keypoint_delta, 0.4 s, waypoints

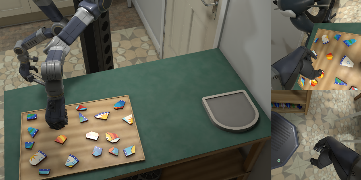R -661 1440 1464, 28 83 49, -41 56 -72, 32, tips 15 23 124, 21 70 125, 4 70 125, -12 70 122, -28 73 109. L -304 1013 773, 22 93 28, 29 -34 89, 27, tips 15 -18 124, 15 -76 125, 6 -44 75, -10 -40 66, -22 -39 60. Base. Camera 1984, -1 74 68, 100 2 0

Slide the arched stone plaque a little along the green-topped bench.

R500500500499502497502497503t500499500i500500500m500500500r500500500l500500500 L575492537467524457468504462t500501500i500499500m500500500r500500501l500501500 B500500500
